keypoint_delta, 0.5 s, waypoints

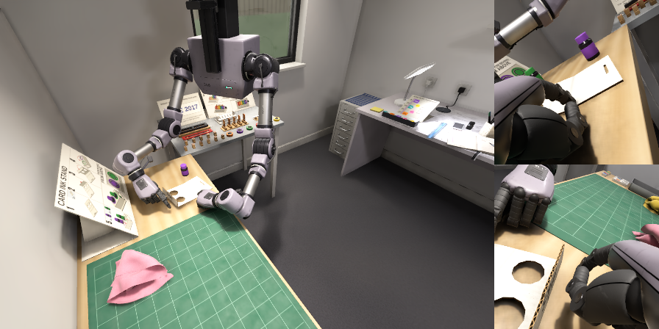R -398 703 683, 21 97 12, 61 -3 -79, 0, tips 33 78 94, 26 109 121, 5 40 64, -11 38 58, -27 36 55. L -200 747 690, -25 94 24, 78 34 -52, 0, tips 33 -78 95, 27 -115 120, 5 -40 64, -11 -37 59, -27 -36 54. Base. Camera 731, -2 60 80, 100 3 0

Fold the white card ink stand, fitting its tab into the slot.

R505509505498501498499501498t500500500i500501500m500500499r500500500l500500501 L498504503504500498504501498t500500500i499514504m500500500r500500500l500500500 B500500500
